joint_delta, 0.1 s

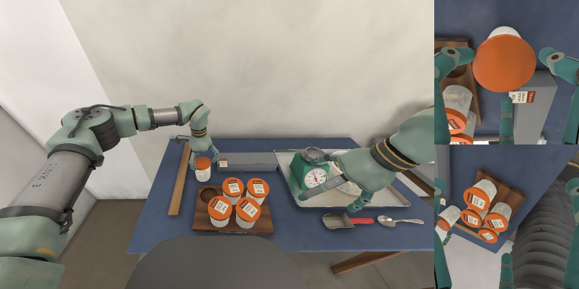R joints 104 79 -81 139 -108 103 36, 338 -292 1023, 21 22 -95, -97 13 -18, 142, tips 0 -83 146, 71 41 147, -71 41 146. L joints 94 17 -101 80 -115 97 62, 561 66 894, 1 0 -100, 87 50 1, 86, tips 0 51 146, 45 -25 146, -44 -25 146. Torso joints 324. Base. Head 0 40. Camera 111 -2 1368, 76 0 -65, 0 -100 0

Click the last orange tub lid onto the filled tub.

R499499500499500500500500t500500500i500500500m500500500 L512500501498507511492507t500503500i503497500m496498500 B500500500 E500500
